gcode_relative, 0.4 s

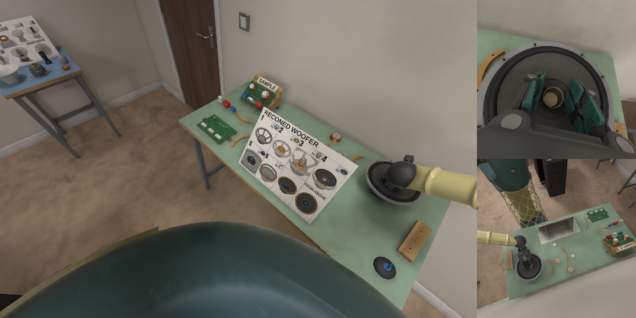R 824 -282 95, 62 -26 -75, -38 -93 1, 44. Base. Camera 113 39 805, 51 32 -80, 53 -85 0

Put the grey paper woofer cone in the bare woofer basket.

G91 G1 X-1.9 Y0.0 Z-0.3 A0.0 B0.0 C0.0 S34.6
